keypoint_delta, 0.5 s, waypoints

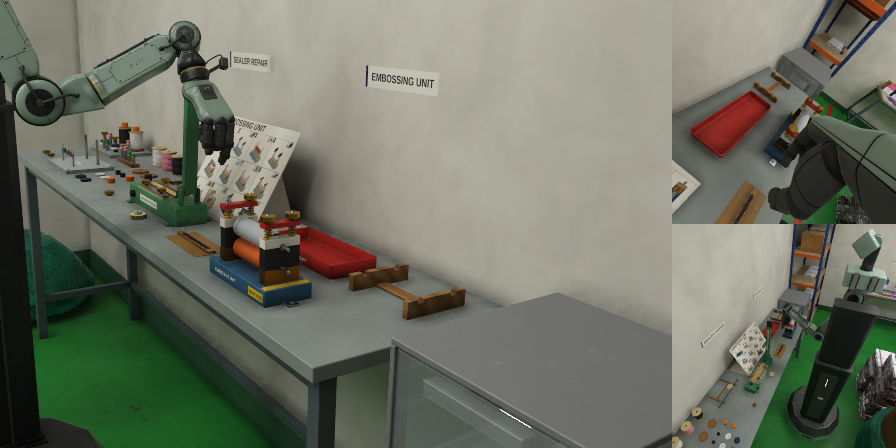R -268 291 1654, -8 98 20, 61 21 -76, 22, tips 19 28 148, 20 85 150, 8 52 89, -13 49 79. Base. Camera 534, 1 26 96, 100 -3 0

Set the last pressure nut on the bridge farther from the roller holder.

R419466555466499475501499512t500500500i500500500m500500500r500500500 B500500500
